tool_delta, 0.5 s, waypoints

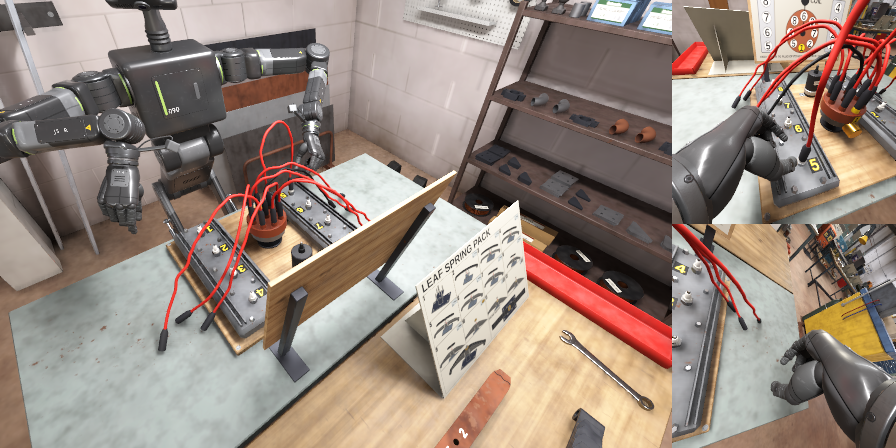R -461 551 568, -17 99 -3, 20 0 -98, 17, tips 15 24 125, 15 70 126, 6 43 74, -10 40 66, -22 39 60. L -94 631 924, -46 76 -46, -68 2 73, 16, tips 15 -25 124, 15 -68 126, 7 -43 74, -10 -39 64, -21 -39 59. Base. Camera 764, 3 68 73, 100 -5 0

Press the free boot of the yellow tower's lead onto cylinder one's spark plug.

R500500500500500500501t500500500i500500500m500500500r500500500l500500499 L360442430509442469501t500500500i500500500m500500500r500499502l500500500 B500500500
